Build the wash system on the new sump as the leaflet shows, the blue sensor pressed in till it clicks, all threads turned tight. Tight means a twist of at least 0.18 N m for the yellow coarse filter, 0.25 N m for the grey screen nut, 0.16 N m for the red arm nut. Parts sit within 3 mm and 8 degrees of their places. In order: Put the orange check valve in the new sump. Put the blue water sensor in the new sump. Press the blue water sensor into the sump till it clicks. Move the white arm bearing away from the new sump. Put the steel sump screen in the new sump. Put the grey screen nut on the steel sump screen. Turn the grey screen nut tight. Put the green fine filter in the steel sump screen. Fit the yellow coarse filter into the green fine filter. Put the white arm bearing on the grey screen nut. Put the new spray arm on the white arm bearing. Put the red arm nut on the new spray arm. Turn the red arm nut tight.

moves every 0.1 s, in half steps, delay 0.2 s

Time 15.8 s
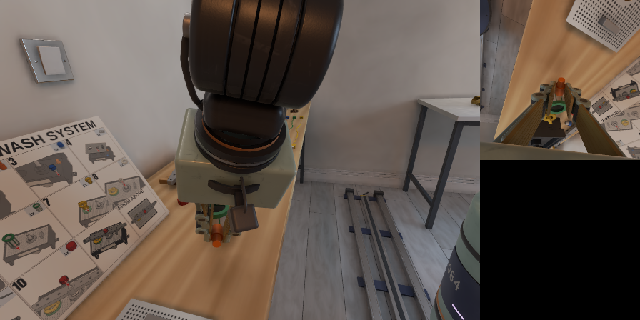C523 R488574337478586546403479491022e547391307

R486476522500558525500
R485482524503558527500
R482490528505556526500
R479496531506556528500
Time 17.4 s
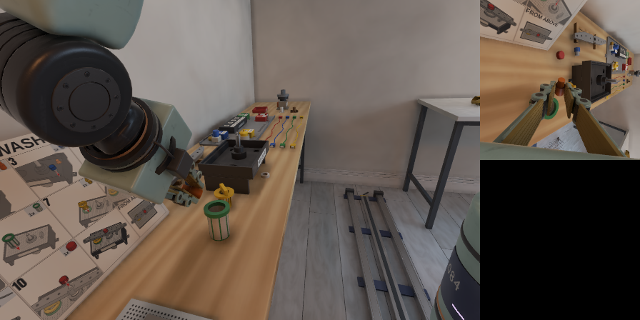C523 R471566361509570570541433562022e525406311

R486530522520544539500
R486530522521542541500
R486530520523542541500
R486530522523542541500
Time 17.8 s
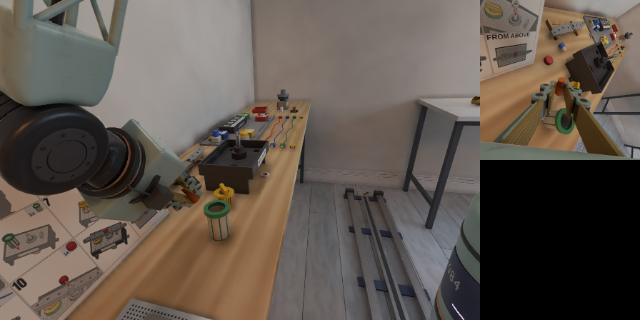C523 R468573366516564575576444532022e514416310

R488530519525540542500
R490532519525538542500
R488534515525532540500
R492534513523528534500
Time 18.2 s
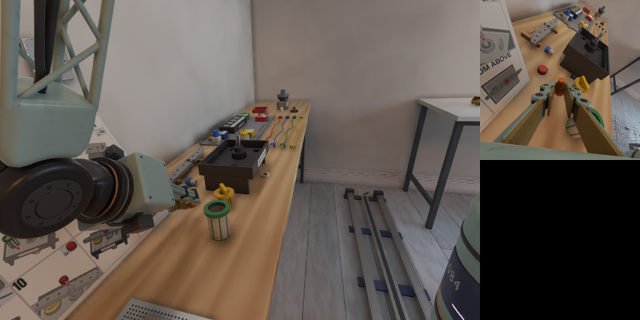C523 R465579370522557579595469496022e504428311

R495530510515520524500
R496526508510512516500
R499516503
R500508500
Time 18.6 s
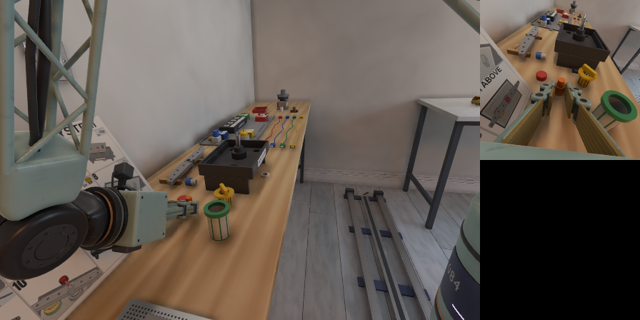C523 R463586373527550582596496471022e496439310

R500502500
hold
hold
R500502500500500500515
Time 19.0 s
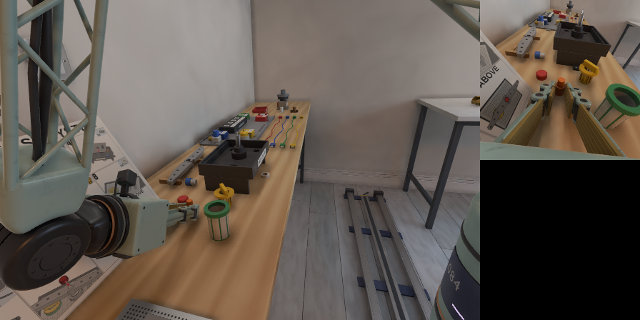C523 R463588374526550583595500470022e494441310

hold
hold
hold
hold
hold
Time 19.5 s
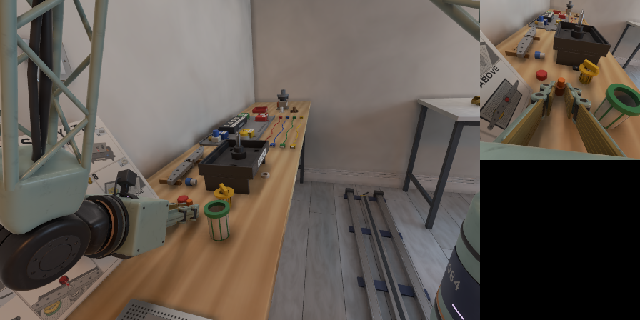C523 R463588374527550583595500469022e494441310

hold
hold
R500498500494500502500
R501496502487500505500
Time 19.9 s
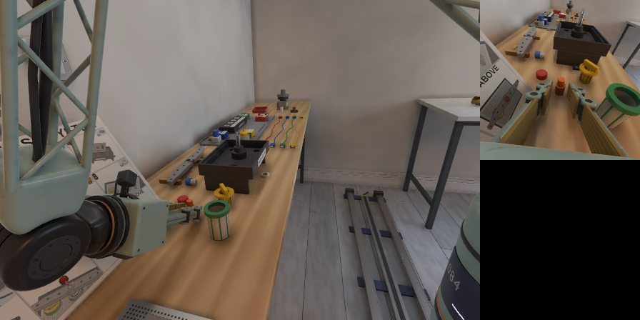C523 R463589374527550583595500470037e494441310

R501490504475500509500
R501486504460500514500
R505480507449500518500
R503480509441502519500
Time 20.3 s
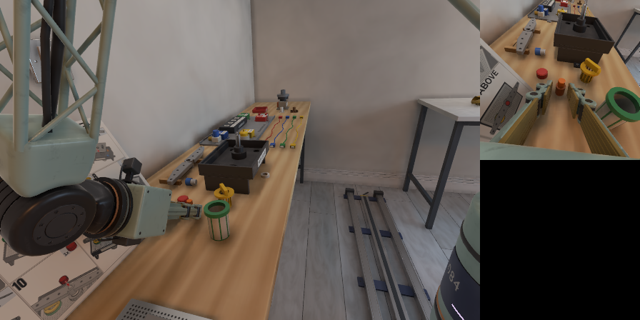C523 R463588374525558578595500470037e498435314

R503480509439502519500
R503482509440500521500
R503484509443500520500
R501486510451502517500
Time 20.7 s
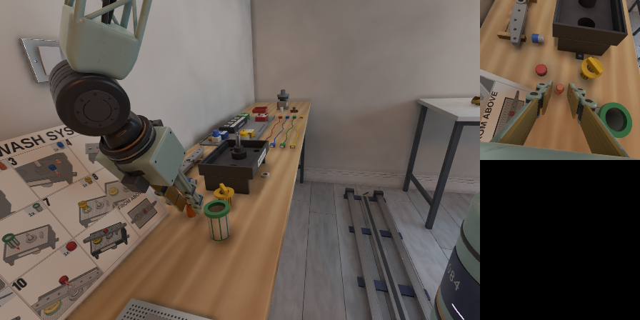C523 R464584376515588545595500470037e516414331

R499490509456502513500
R501492508460500512500
R501492508468500511500
R499494504477500508500
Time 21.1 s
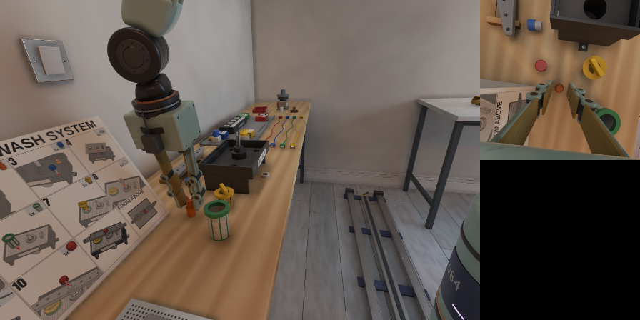C523 R464581377505599514595500470037e529404348

R498500501489500504500
hold
R502500499
hold
